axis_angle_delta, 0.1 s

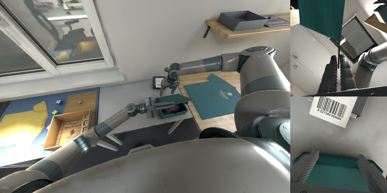R 539 -323 75, 3 0 -100, -5 -100 0, 90. L 365 -261 216, -17 -98 12, 83 -7 55, 8. Base. Head -15 56. Camera 124 -21 747, 54 -14 -83, -26 -97 0

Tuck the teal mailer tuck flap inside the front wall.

right position: -0.9 0.2 -2.0; rotation: 0.04 -0.13 0.99 0.5
left position: -0.5 0.1 -0.5; rotation: -0.09 -0.99 0.08 6.0; gripper: 0.9
base: 0.0 0.0 0.0
